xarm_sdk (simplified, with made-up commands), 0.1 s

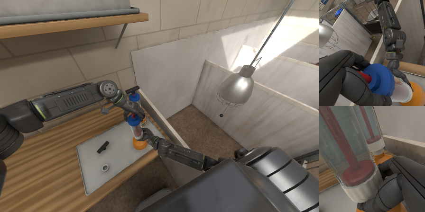R 480 -50 947, 42 79 -45, 89 -46 3, 34, tips 13 11 104, 18 58 105, 4 56 105, -10 58 102, -23 58 91. L 475 -49 1126, 4 9 -100, 40 91 10, 62, tips 19 -4 105, 16 -79 105, 2 -78 105, -11 -72 102, -23 -76 91. Base. Camera 126 -34 1570, 62 -28 -73, -41 -91 0
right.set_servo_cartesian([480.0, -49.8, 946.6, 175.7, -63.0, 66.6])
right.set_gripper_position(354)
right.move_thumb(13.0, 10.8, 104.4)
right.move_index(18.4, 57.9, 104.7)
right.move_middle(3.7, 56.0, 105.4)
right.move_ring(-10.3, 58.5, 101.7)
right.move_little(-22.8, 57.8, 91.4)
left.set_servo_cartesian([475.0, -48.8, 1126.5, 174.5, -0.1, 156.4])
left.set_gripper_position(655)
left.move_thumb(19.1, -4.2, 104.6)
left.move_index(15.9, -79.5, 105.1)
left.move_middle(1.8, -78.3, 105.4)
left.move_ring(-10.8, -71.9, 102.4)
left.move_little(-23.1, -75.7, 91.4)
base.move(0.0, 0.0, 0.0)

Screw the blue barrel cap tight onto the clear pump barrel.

right.set_servo_cartesian([479.7, -48.2, 945.9, 176.9, -63.6, 66.3])
right.set_gripper_position(193)
right.move_thumb(13.2, 46.5, 93.4)
right.move_index(18.6, 45.7, 101.6)
right.move_middle(4.1, 47.4, 101.9)
right.move_ring(-10.5, 53.9, 100.9)
right.move_little(-31.3, 56.0, 91.5)
left.set_servo_cartesian([475.0, -48.8, 1125.9, 174.7, -0.1, 143.9])
left.set_gripper_position(490)
left.move_thumb(9.7, -40.8, 96.6)
left.move_index(17.1, -56.4, 104.5)
left.move_middle(3.8, -67.8, 104.5)
left.move_ring(-9.9, -72.4, 102.4)
left.move_little(-22.7, -75.1, 91.5)
